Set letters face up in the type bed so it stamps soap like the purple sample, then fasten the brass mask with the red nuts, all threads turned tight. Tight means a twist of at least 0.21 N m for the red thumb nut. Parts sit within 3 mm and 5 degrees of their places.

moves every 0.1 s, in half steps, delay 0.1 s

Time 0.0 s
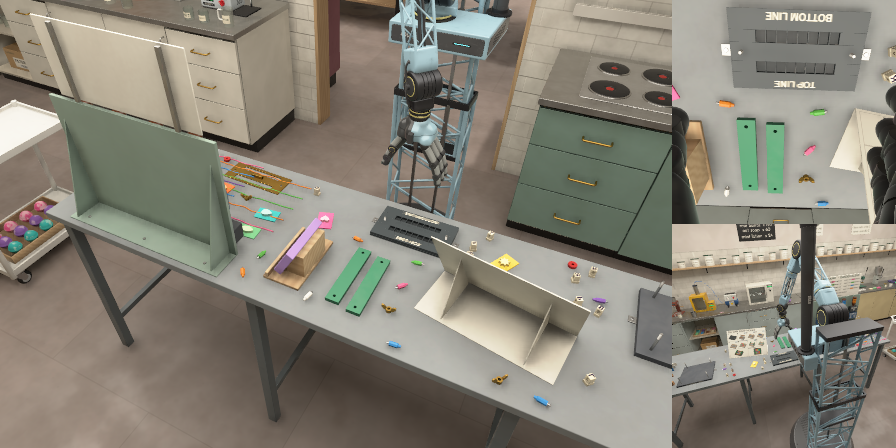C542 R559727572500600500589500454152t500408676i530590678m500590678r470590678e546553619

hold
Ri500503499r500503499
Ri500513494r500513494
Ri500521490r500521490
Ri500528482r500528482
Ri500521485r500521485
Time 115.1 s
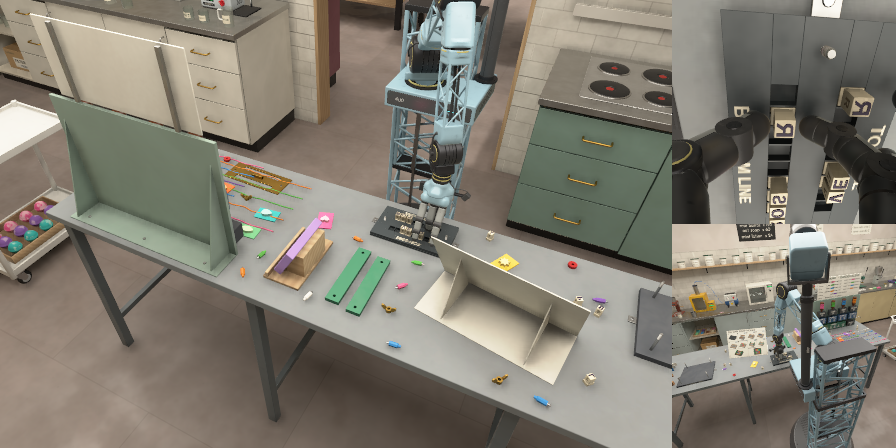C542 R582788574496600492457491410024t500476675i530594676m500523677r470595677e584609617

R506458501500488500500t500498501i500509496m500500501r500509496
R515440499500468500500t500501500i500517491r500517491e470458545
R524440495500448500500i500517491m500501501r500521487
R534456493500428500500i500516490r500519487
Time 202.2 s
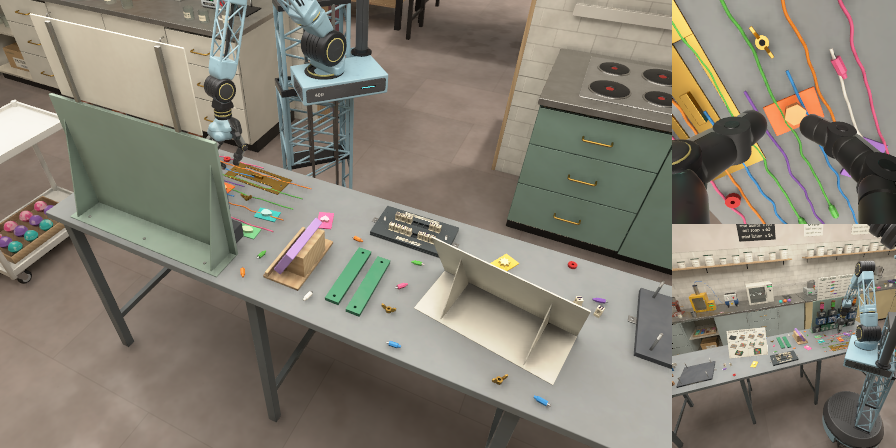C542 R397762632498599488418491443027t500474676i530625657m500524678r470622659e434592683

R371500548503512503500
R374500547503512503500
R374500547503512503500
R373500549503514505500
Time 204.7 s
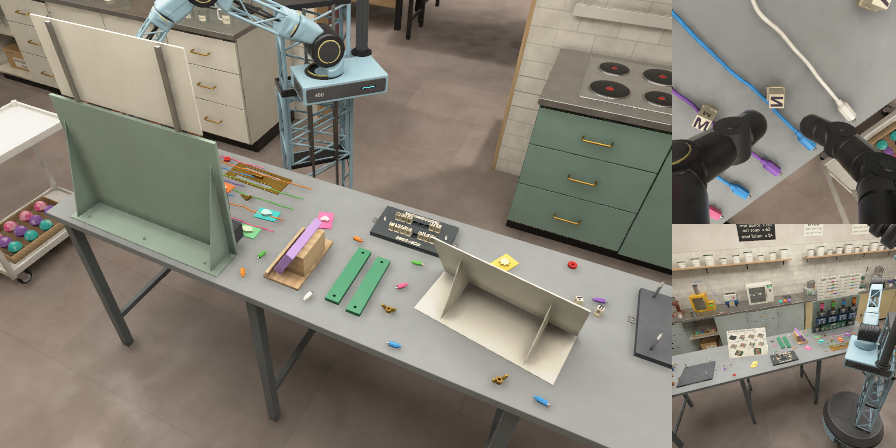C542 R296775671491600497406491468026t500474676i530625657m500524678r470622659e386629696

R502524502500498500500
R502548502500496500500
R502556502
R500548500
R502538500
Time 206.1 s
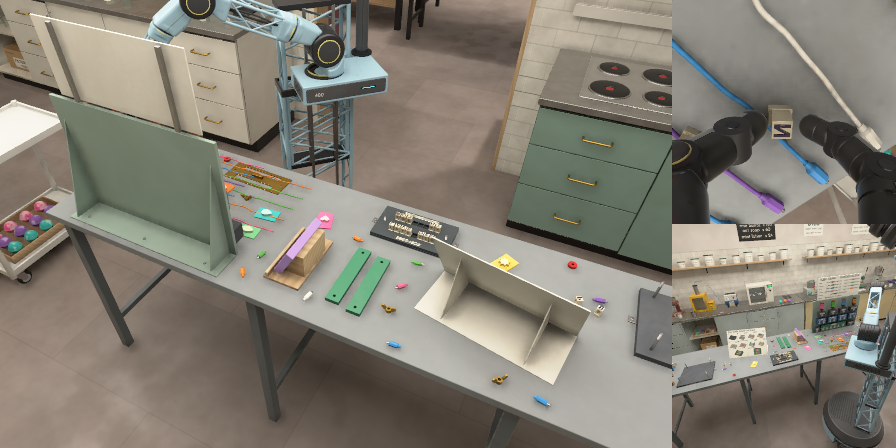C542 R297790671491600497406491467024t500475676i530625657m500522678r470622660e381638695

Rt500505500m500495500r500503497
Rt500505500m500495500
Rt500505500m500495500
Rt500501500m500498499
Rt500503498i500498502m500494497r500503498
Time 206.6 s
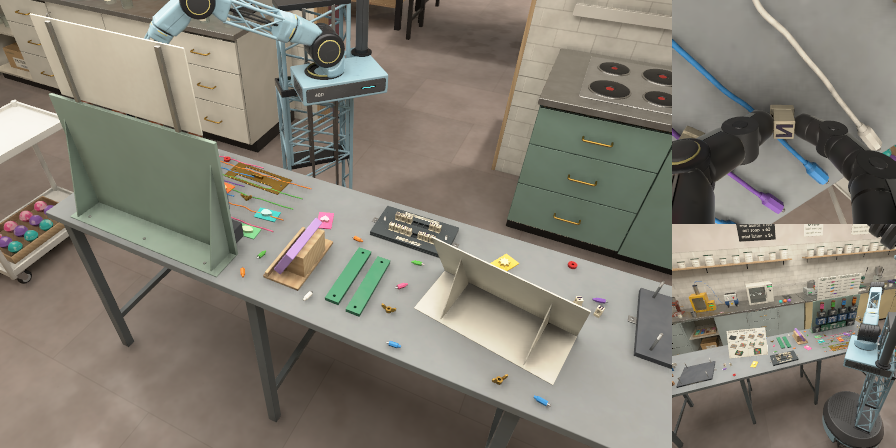C542 R297790671491600497406491467014t500480676i530625657m500517679r470621661e381638695

Rt500505497i500493506m500489495r500499501
Rt500507497m500488495r500494505
Ri500492506m500489496r500492506
Ri500492506r500491507
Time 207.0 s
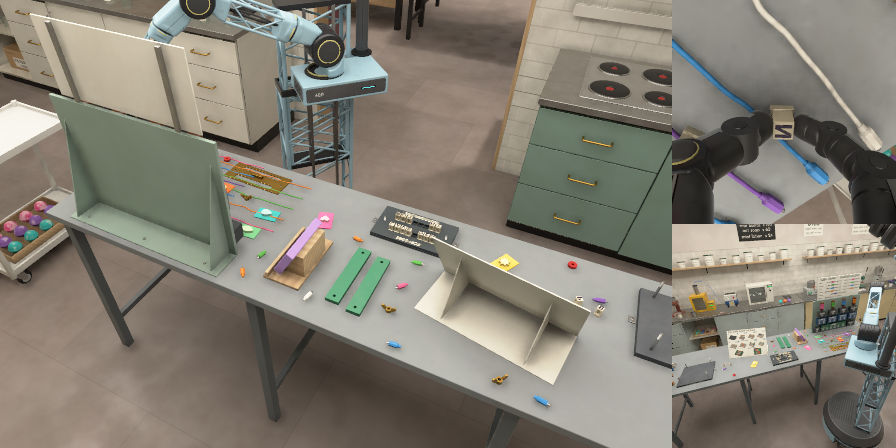C542 R297790671491600497406491467012t500480675i530619662m500516677r470619662e381638695

Ri500492506r500493505
Ri500492505r500492505
Ri500492505
R502490500i500492505r500494504
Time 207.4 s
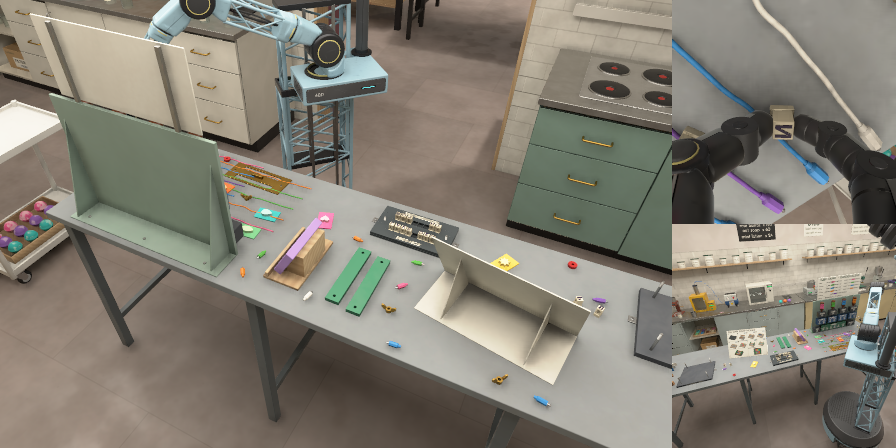C542 R297790671491600497406491467012t500480675i530609669m500516677r470608670e381638695

R502474500i500492505r500494504
R511452498i500492505r500494503
R528432496i500494503r500498501
R561428492
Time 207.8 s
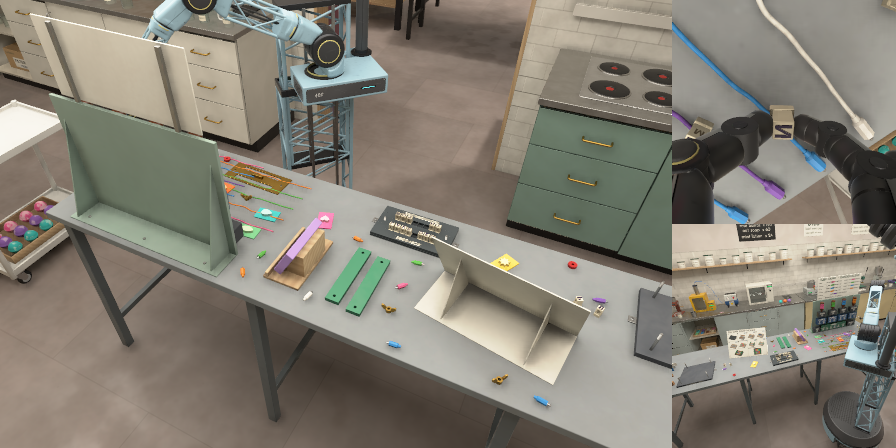C542 R298783671491600497406491467012t500480675i530600674m500516677r470601674e383634696

R599442486i500498501r500498501
R624462483i500497501r500497501
R633480481500500498500
R635492482r500498501
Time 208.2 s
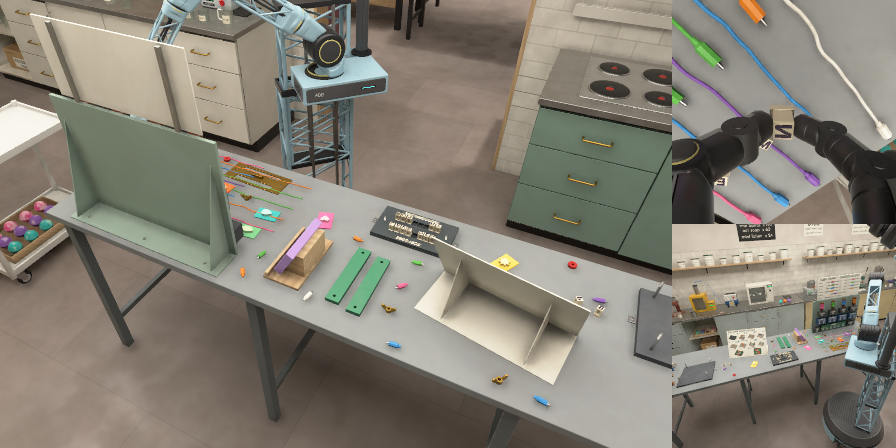C542 R320772668490599497406490467012t500480675i530597676m500516677r470599675e396617694

R637498480i500499500r500497501
R638500478
R636500476
R635500471r500498501
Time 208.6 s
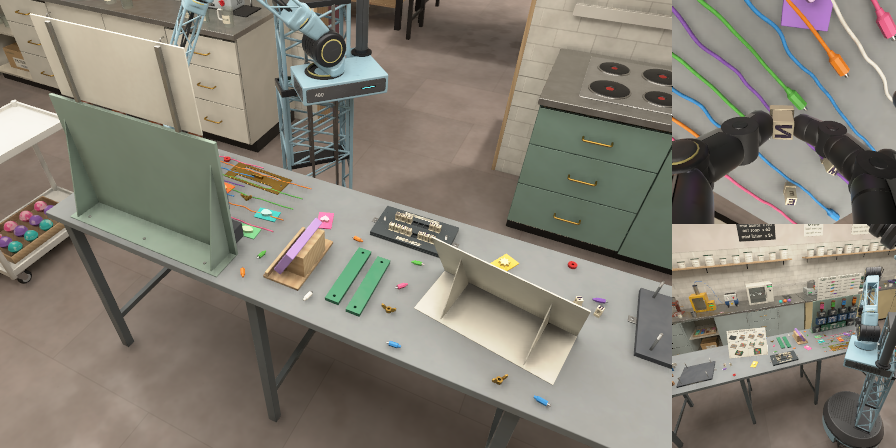C542 R349771663491600497406490467012t500480675i530595676m500516677r470596676e410605690

R634500467
R634500465
R632500465
R631500462500496498500
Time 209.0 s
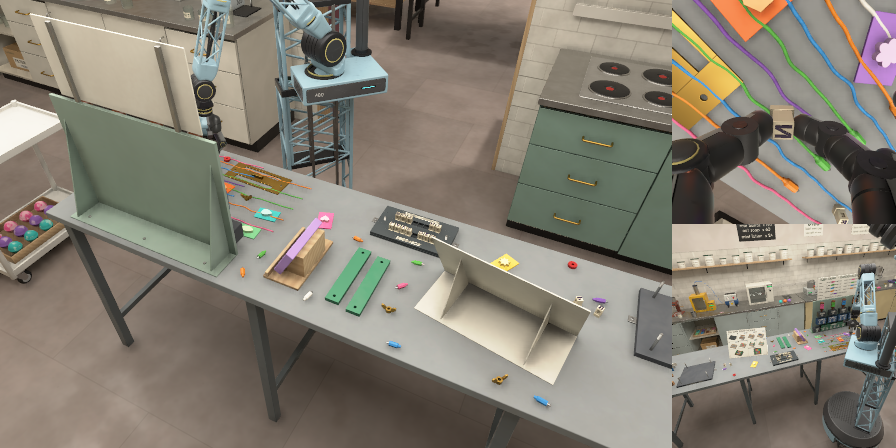C542 R378771656491600497406490467012t500480675i530595676m500516677r470595676e425598683

R630500458500492498500
R628498456500488498500
R626500455500486498500
R622500454500486498500e565490471
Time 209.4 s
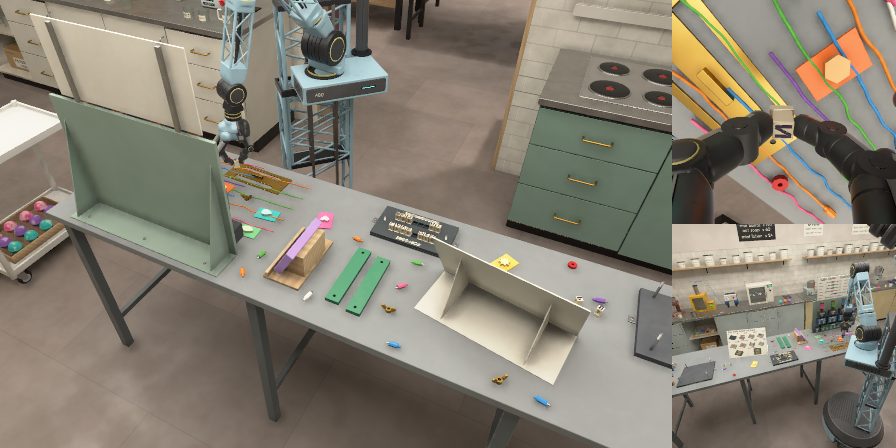C542 R406771647491600496409491461012t500480675i530595676m500516677r470595676e441593675

R622500454500484498500e560490476
R622500454500484500500e560492478
R621500452500484500500e562496478
R618500455500486498500e559498480
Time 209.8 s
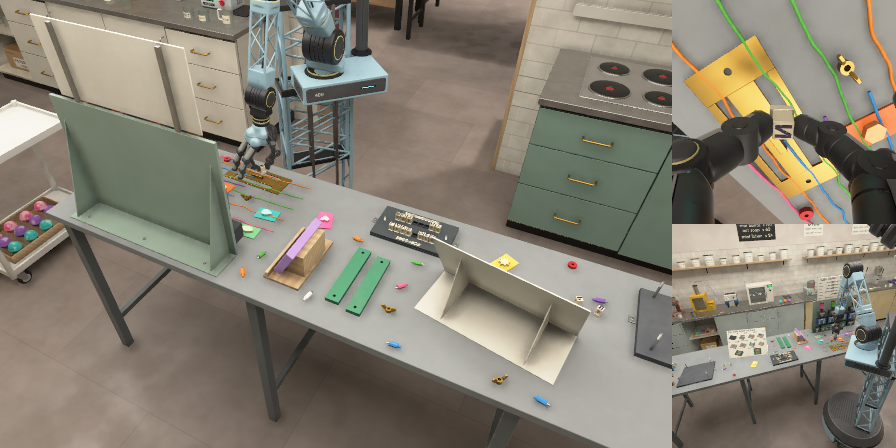C542 R432771637492600495414490450012t500480675i530595676m500516677r470595677e456591668

R611500458500486498500e559500482
R607500459500486498500e563500481
R608500455500486500500e567502482
R612500454500486500500e571504482
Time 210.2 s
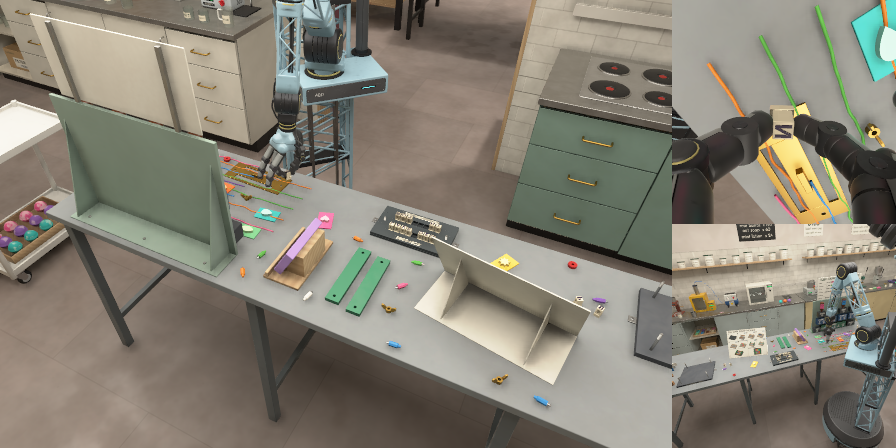C542 R456771627493600495419491442012t500480675i530595676m500516677r470595677e470591663

R618500453498486498500e575506483
R623500448498484498500e575508485
R624500445500484498500e573512485
R625500443500484500500e568514486
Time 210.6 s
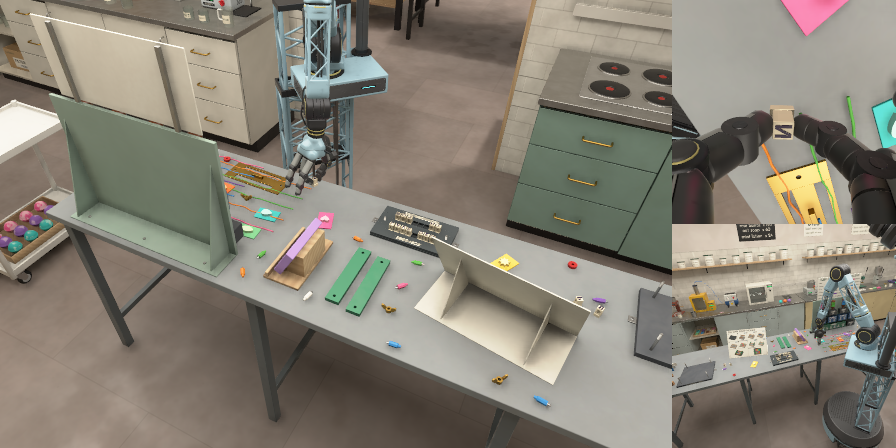C542 R482771617493600494426491433012t500480675i530595676m500516677r470595677e487593660

R623498440498484500500e565516485
R621500440500484498500
R620500437500484498500
R618500433498484500500
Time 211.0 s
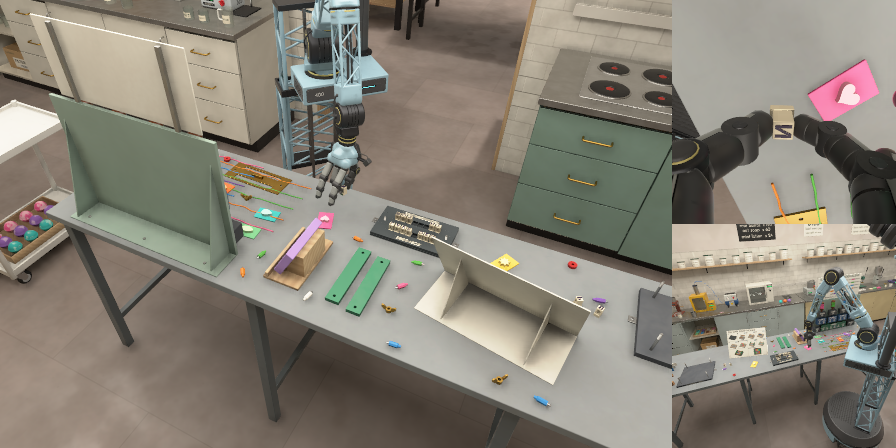C542 R509771604494600494435492425012t500480675i530595676m500516677r470595677e502596656

R619500431498484500500
R618500427500484498500
R613500422500484498500
R611500421498484500500
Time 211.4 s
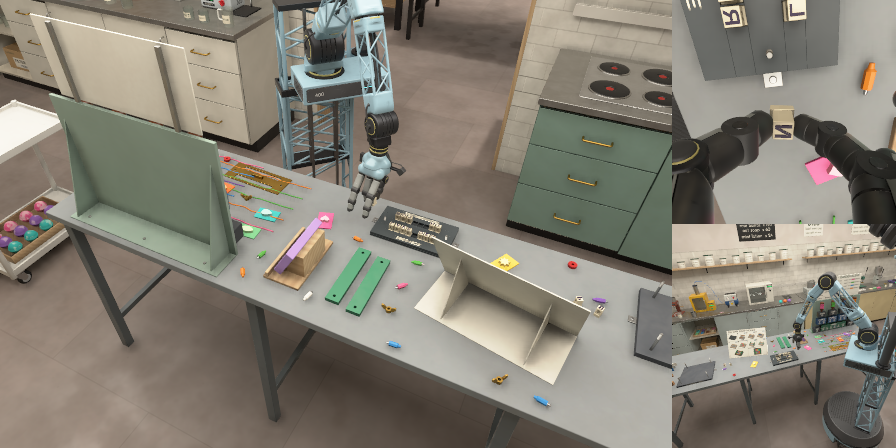C542 R534771588495600494444492418012t500480675i530595676m500516677r470595677e514603651

R612504424498484500500e542550468
R610508425498486500500e538554463
R594514432498492498500
R577520445498496498500
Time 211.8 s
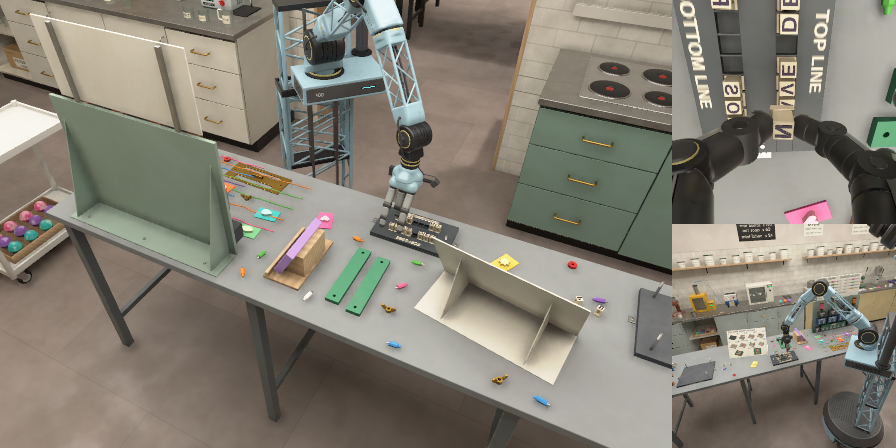C542 R558772572495600493453492412012t500480675i530595676m500516677r470595677e523614644

R546528467
R519530486
R503520497
hold
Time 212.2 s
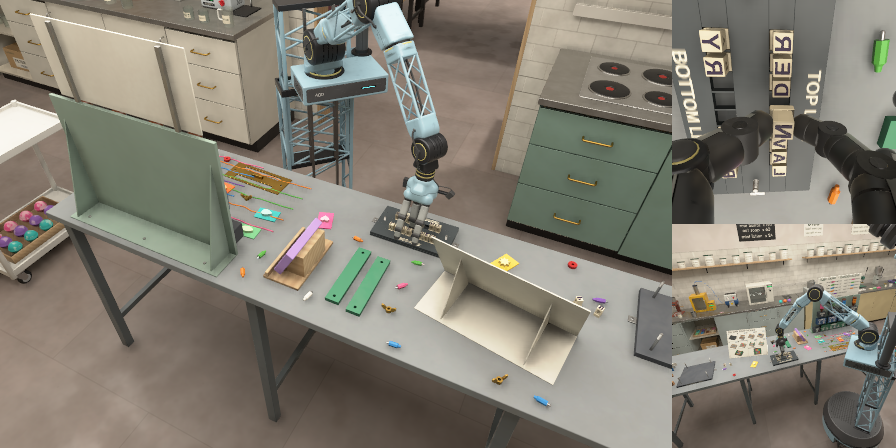C542 R566778566496600493454492412012t500480675i530595676m500516677r470595677e529623638

hold
hold
hold
R500502500
R500512500
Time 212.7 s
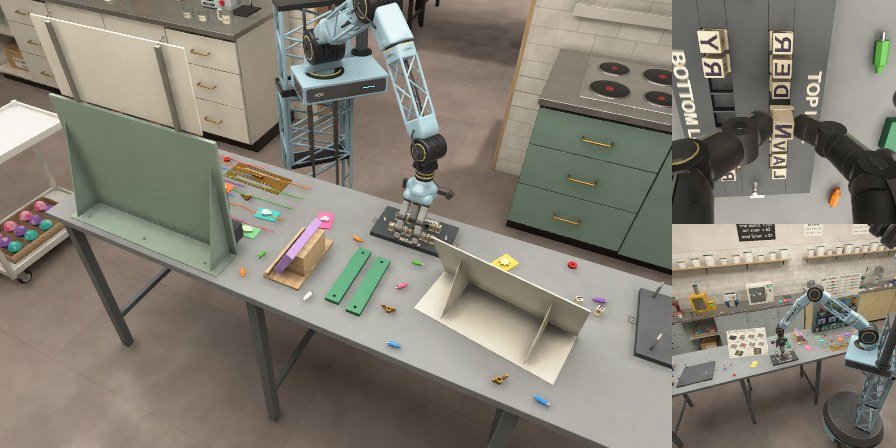C542 R566778566496600492454491412012t500480675i530595676m500516677r470595677e529624638

R500522500
R498524500
R498520500
R500516502
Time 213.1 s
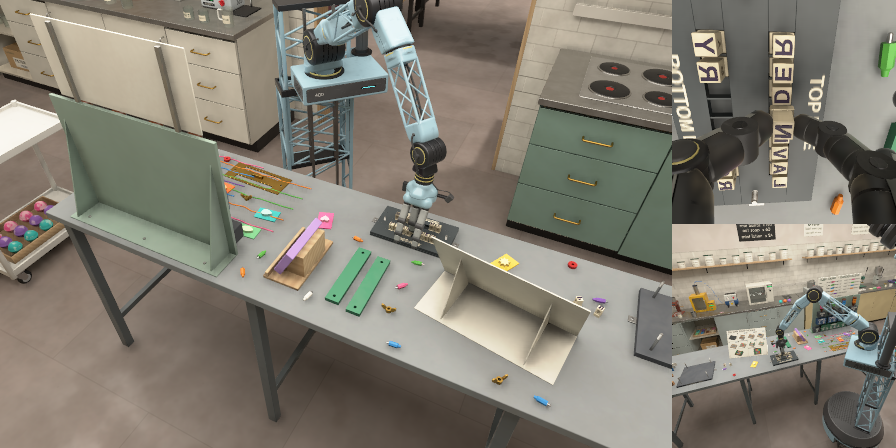C542 R566782566496600492454492412012t500480675i530595676m500516677r470595677e530626637

R500512500
R500508500t500508497m500491497
R500506500
R500508502
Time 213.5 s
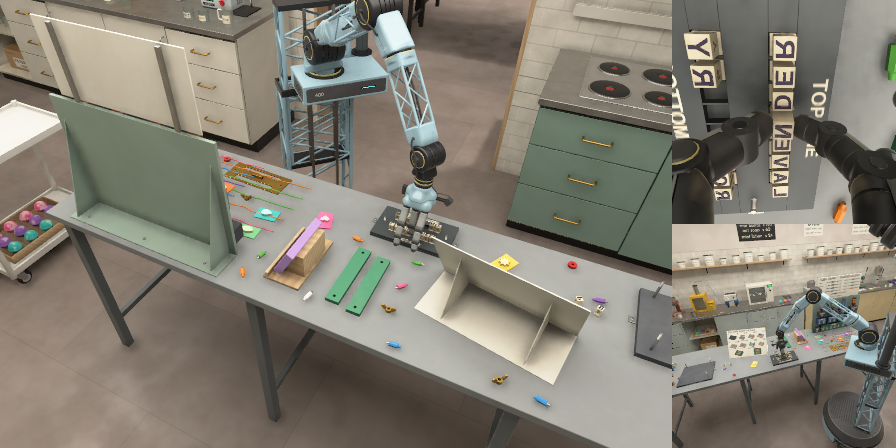C542 R566785565496600492454491412012t500480675i530595676m500516677r470595677e531628636

R500510500
R498512500
R498514500
hold
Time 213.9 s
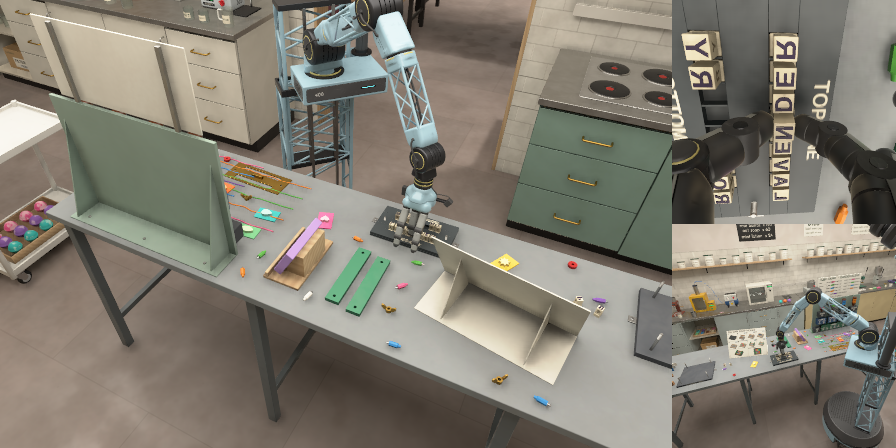C542 R566786566496600492454491412011t500481675i530595676m500516678r470595677e531628635

R500506500
R500502500
hold
R500500500
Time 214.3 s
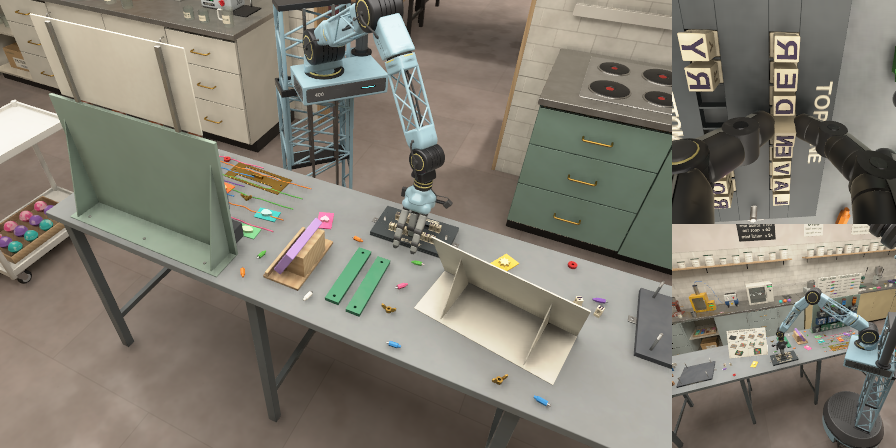C542 R566787566496600492454491412012t500481675i530595676m500516678r470595677e531629635

R500484500
R500468500
R500456500
R500458500
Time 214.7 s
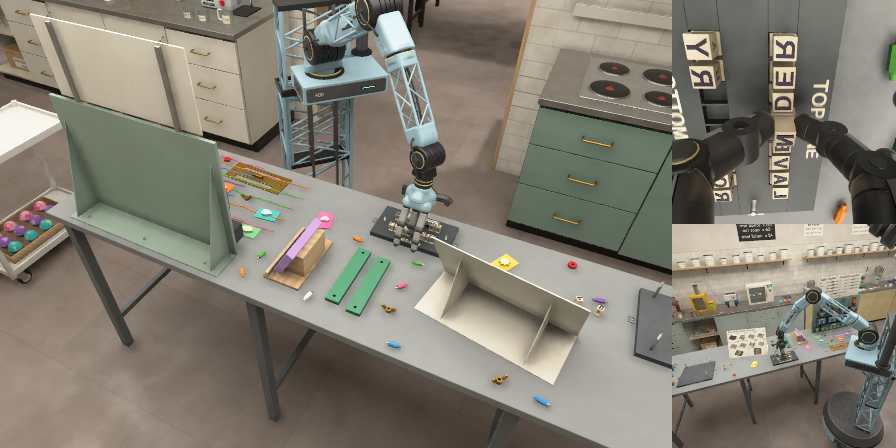C542 R566784566496600492454491412012t500481675i530595676m500516678r470595677e531627636

R500474498t500506498m500489496
R500492500
hold
hold
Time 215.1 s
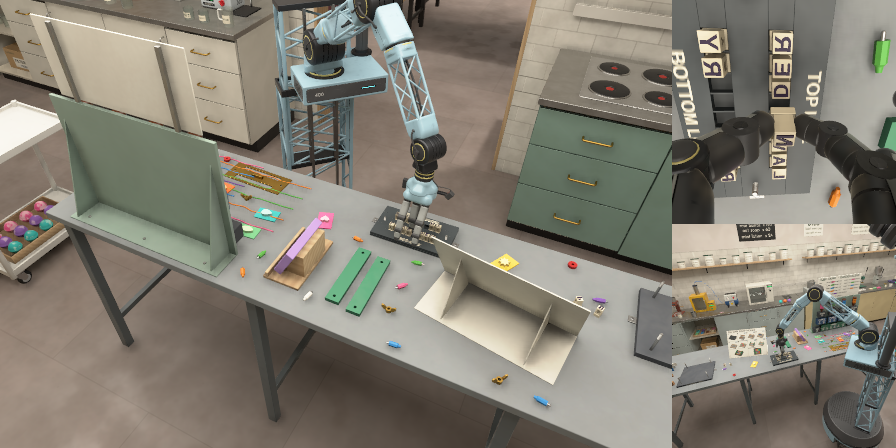C542 R566778566496600492454491412012t500481675i530595676m500516678r470595677e529624638

R502500498504498509500
R507504497510496519500
R511508498512496523500
R509508498510496522500
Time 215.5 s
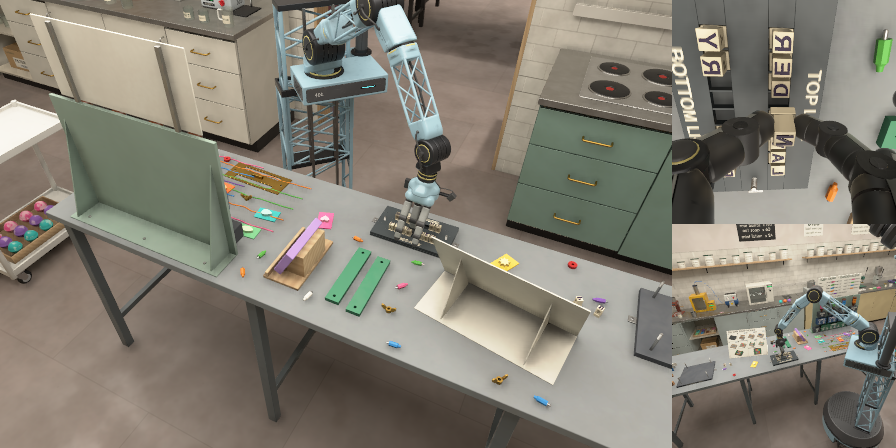C542 R567779565490599496456492411012t500481675i530595676m500516678r470595677e533626638

R504502499505498515500
hold
hold
hold
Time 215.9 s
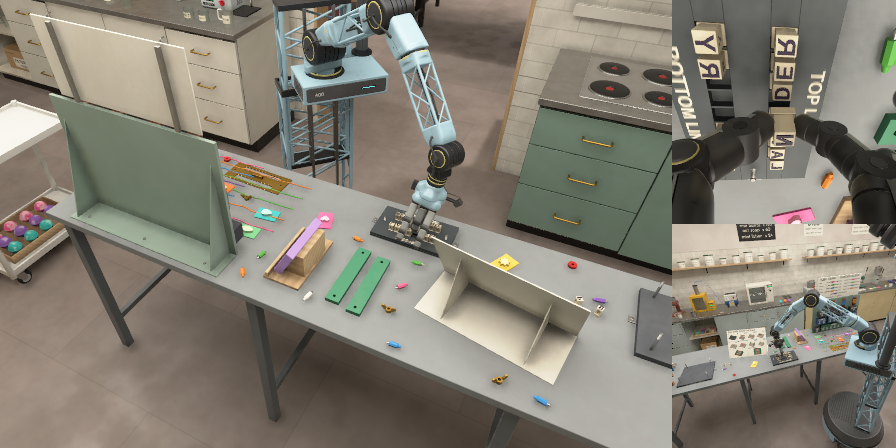C542 R568780565479598500458491410012t500481675i530595676m500516678r470595677e539632638

hold
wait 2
R498502502
hold
hold
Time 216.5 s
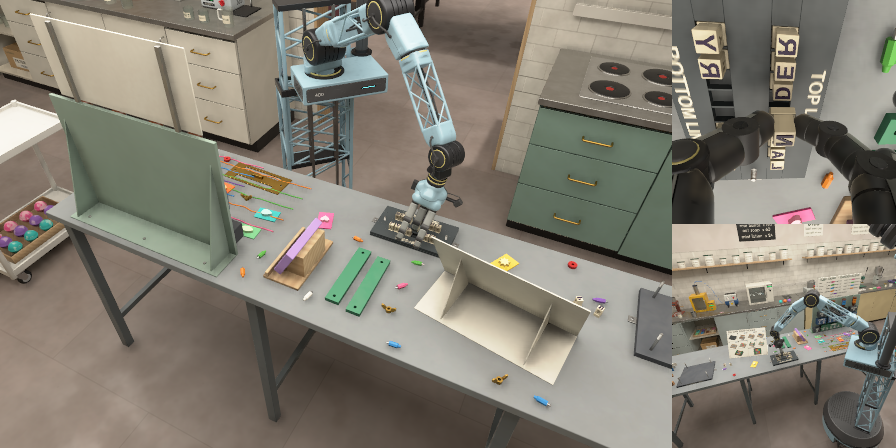C542 R567780565479598500458491410012t500481675i530595676m500516678r470595677e539632638

hold
R500512500503500503500
R500522500505498507500
R500526500
R500520500500500502500
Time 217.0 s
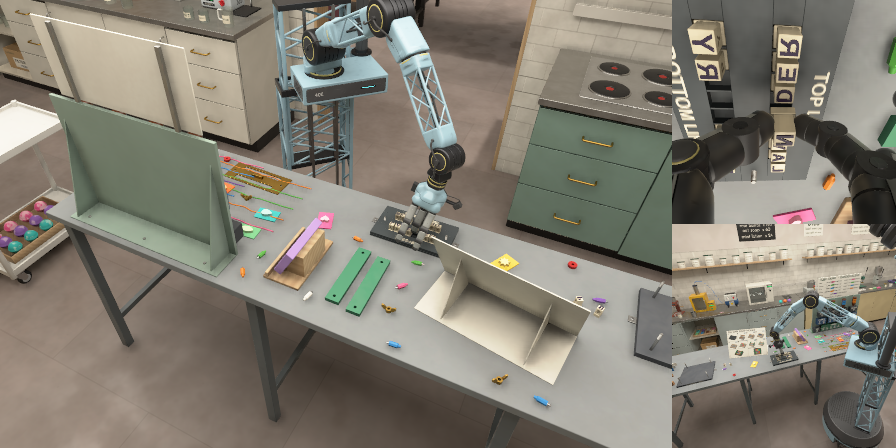C542 R567782565477597502458492409012t500481675i530595676m500516678r470595677e541635637

R498516500
R500512498
R500508500
R500506500
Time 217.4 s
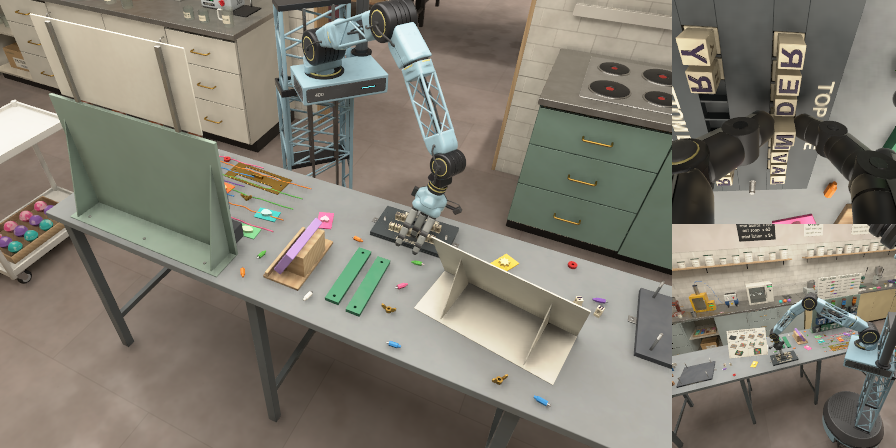C542 R567786565476597502458491409012t500481675i530595676m500516678r470595677e542637636

R498508500
R500510500
R500510500
R500512500
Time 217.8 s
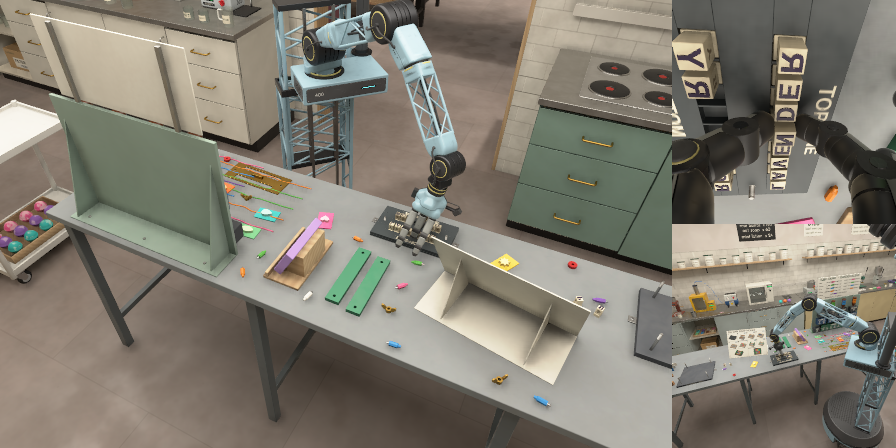C542 R567787565476597501458491409012t500481675i530595676m500516678r470595677e542638635

R500514500
hold
hold
R500494500e496494501
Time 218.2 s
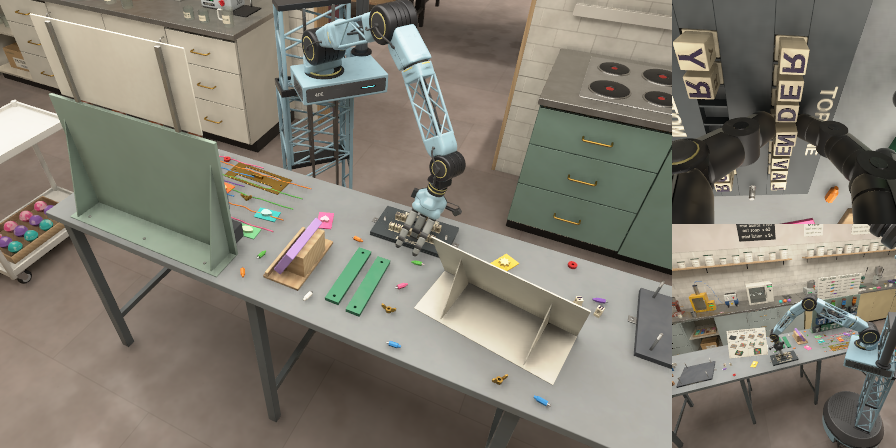C542 R567788565477597502459492409011t500482674i530595676m500517678r470595677e542639635

R500476500e492484507
R500460500e493474513
R500456500e492474510
R500474500
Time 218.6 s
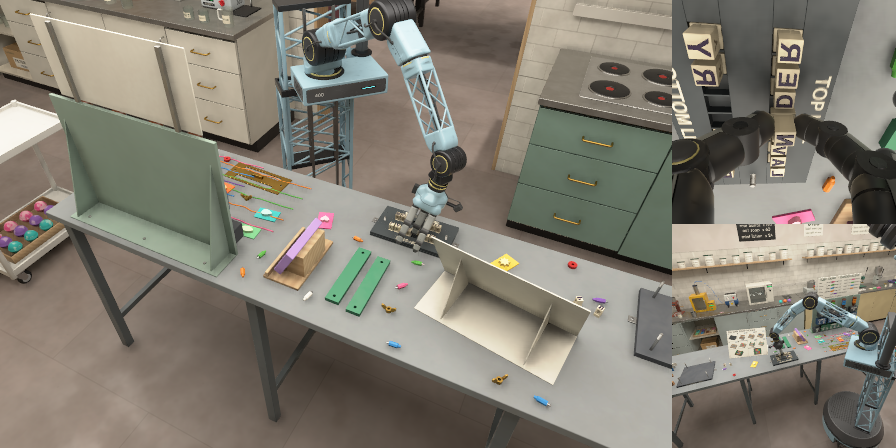C542 R567782565476597501459491409012t500481675i530595676m500516678r470595677e541636636

hold
hold
hold
R498510500
R498522500
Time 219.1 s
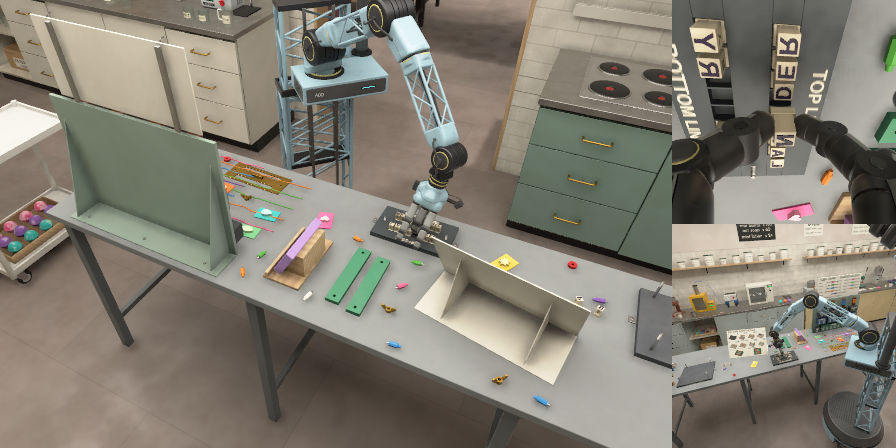C542 R567780565476597501459491409012t500481675i530595676m500516678r470595677e540634637

R500526500m500488495
R500520500
R500514500
R500512500
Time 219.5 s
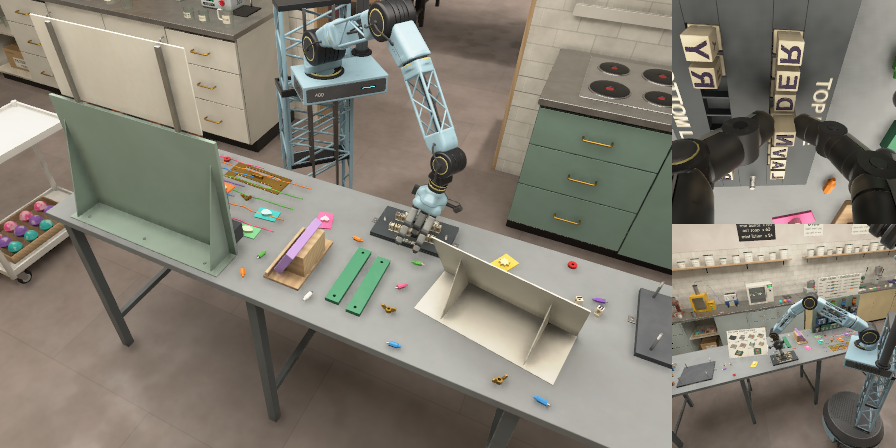C542 R567785565476597502458491409012t500481675i530595676m500516678r470595677e541637636

R500510500
R500508500
R500506500
R500508500
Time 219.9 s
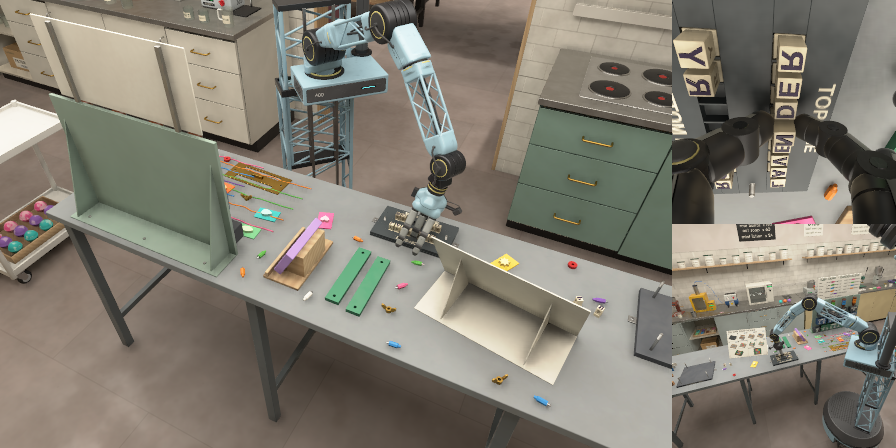C542 R567787565476597501458491409012t500481675i530595676m500516678r470595677e542638635

R500510500
R500514500
hold
hold
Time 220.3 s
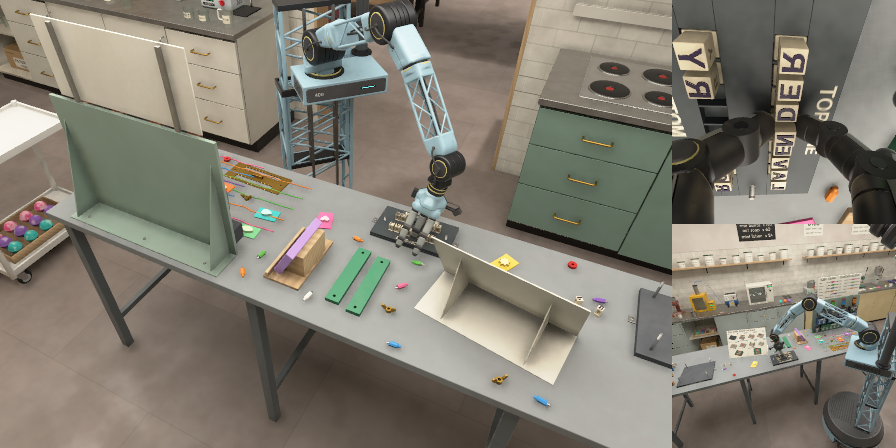C542 R567788565476597502459491409011t500481674i530595676m500516678r470595677e542639635

R500494500
R500476500t500504499
R500462500
R498456500
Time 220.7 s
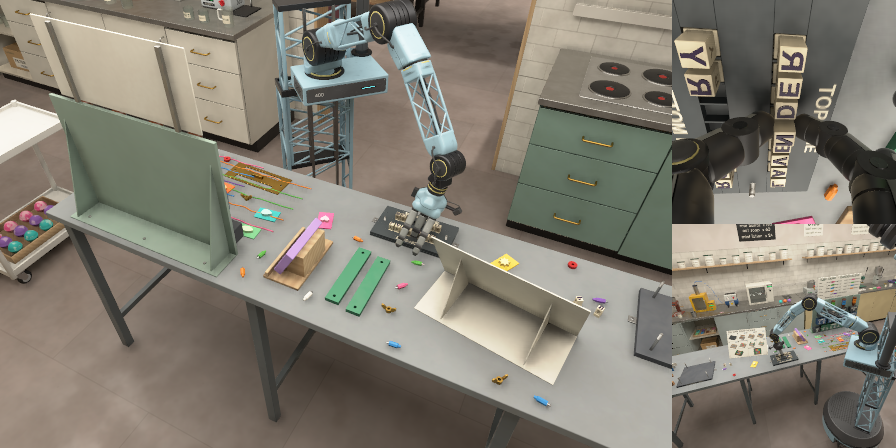C542 R567786565476597502459492409012t500481675i530595676m500516678r470595677e541637635

R498474500
hold
hold
hold
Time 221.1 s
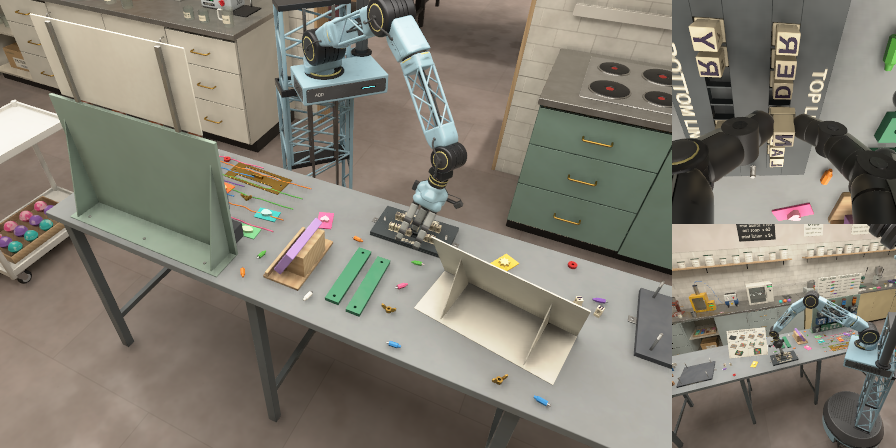C542 R567780565476597501459491409012t500480675i530595676m500516677r470595677e540633637

R500510500502504500500
R500522498504506501500
R500526498
R500520500
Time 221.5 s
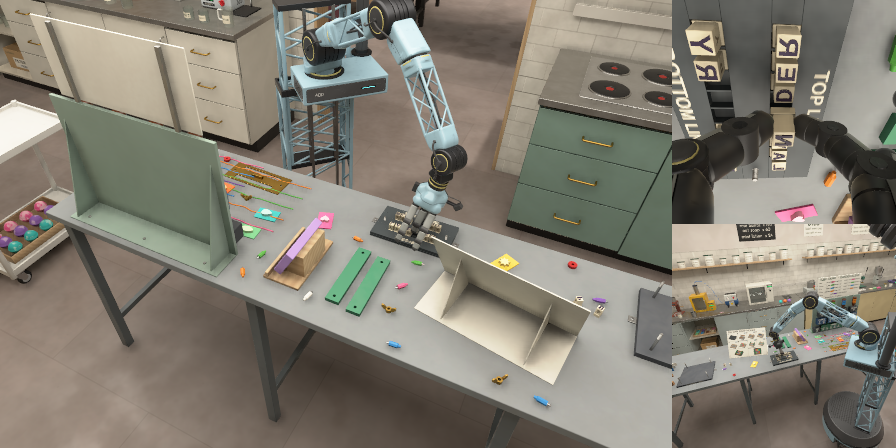C542 R567782565476597503456492410012t500480675i530595676m500516677r470595677e541636636

R500514502
R500510500
R500510500
R500508500
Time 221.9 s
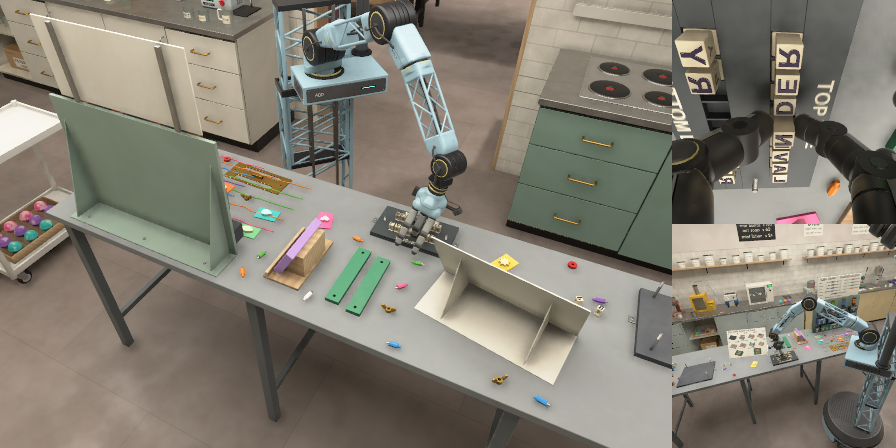C542 R567786565476597504456493410012t500480675i530595676m500516677r470595677e542638635

R500508500
R500510500
R500510500
R500512500
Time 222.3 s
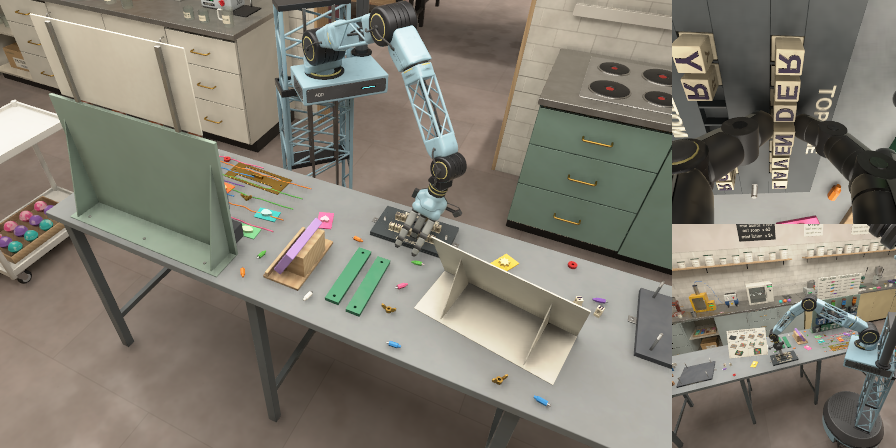C542 R567788565476597504456493410012t500481675i530595676m500516677r470595677e542639634

hold
R500512500
hold
hold
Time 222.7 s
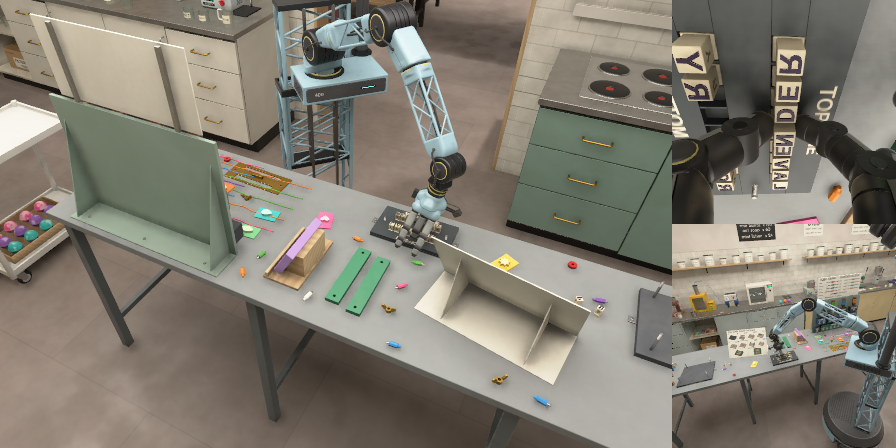C542 R567788565476597504456493410012t500481674i530595676m500516678r470595677e542640634

R500494500
R500476500
R500460500
R500456502
R498474500
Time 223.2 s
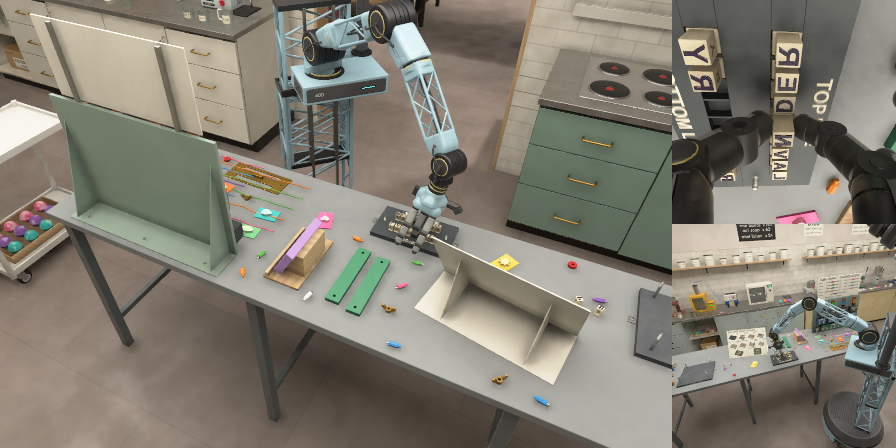C542 R567783565476597504456493410012t500480675i530595676m500516677r470595677e541637636

R498492500
hold
hold
hold
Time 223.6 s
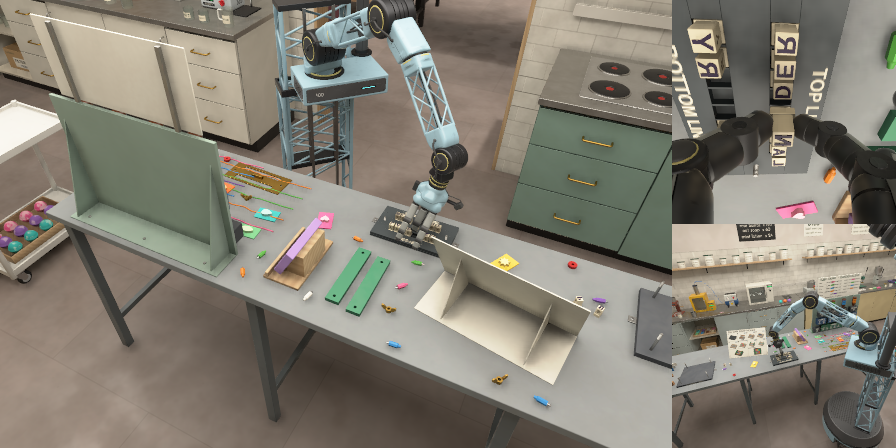C542 R567780565476597504456493410012t500480675i530595676m500516677r470595677e541634637

hold
R500512500
R500522500
R500526500
R498522500500498498500
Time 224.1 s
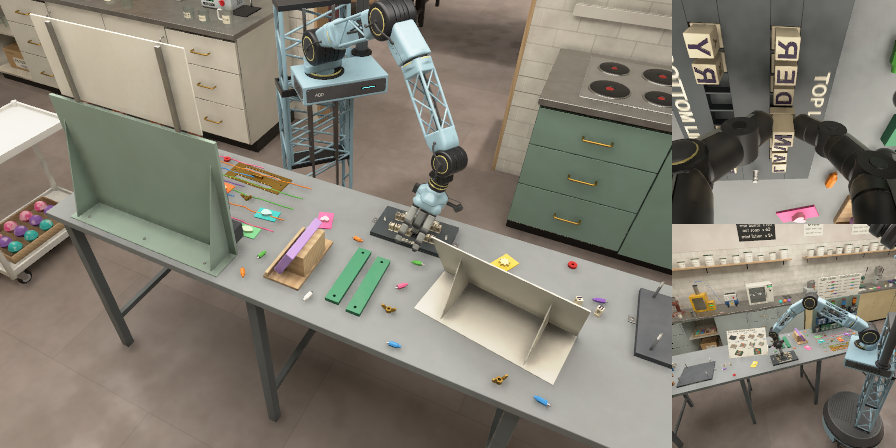C542 R567783565476597504456493410012t500480675i530595676m500516677r470595677e541636636

R498516500
R500510500
R502508500
R500508500
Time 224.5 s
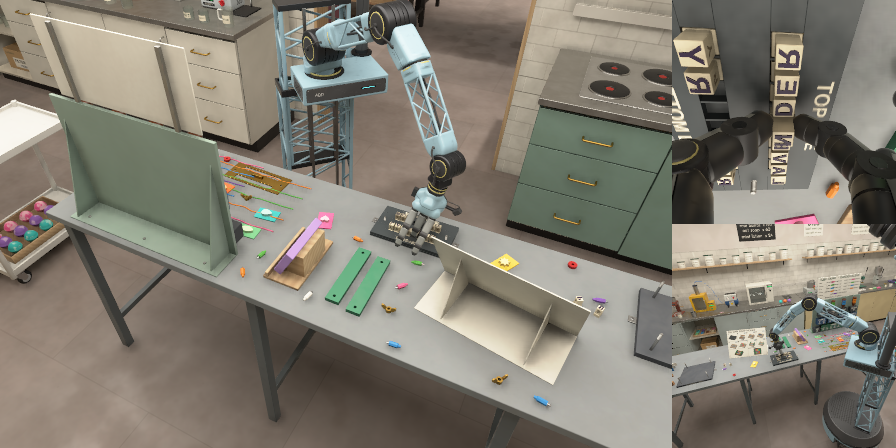C542 R567786565477597504457493410012t500480675i530595676m500516677r470595677e541638635

R498508500
R498510500
R500510500e497508493
R500512500e497508493
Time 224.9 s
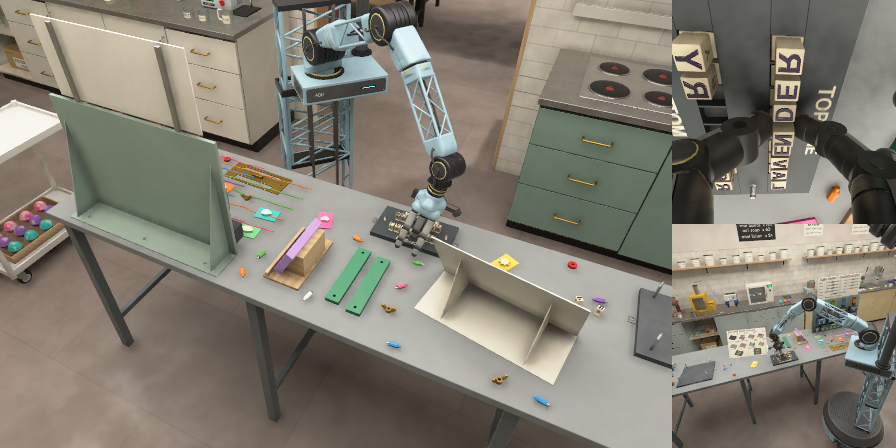C542 R567788565477597504457493410012t500480675i530595676m500516677r470595677e542639634

R500512500e501508496
R500512500e504508499
Re504506499
hold
